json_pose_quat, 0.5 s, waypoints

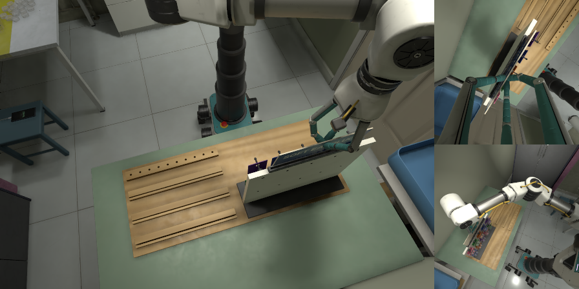R 620 109 365, 0 -4 -100, -99 -16 1, 0, tips 0 -8 200, 5 2 199, -5 2 198. Base. Camera 851 -149 889, -44 3 -90, 13 99 -4
{"arm": {"position": [0.620, 0.109, 0.365], "rotation": [0.014, 0.760, -0.650, 0.012], "gripper": 0.000, "thumb": [0.000, -0.008, 0.200], "index": [0.005, 0.002, 0.199], "middle": [-0.005, 0.002, 0.198]}, "base": [0.000, 0.000, 0.000]}

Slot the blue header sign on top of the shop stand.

{"arm": {"position": [0.621, 0.110, 0.357], "rotation": [0.016, 0.758, -0.652, 0.016], "gripper": 0.007, "thumb": [0.001, 0.008, 0.193], "index": [-0.005, -0.010, 0.193], "middle": [0.001, -0.011, 0.193]}}
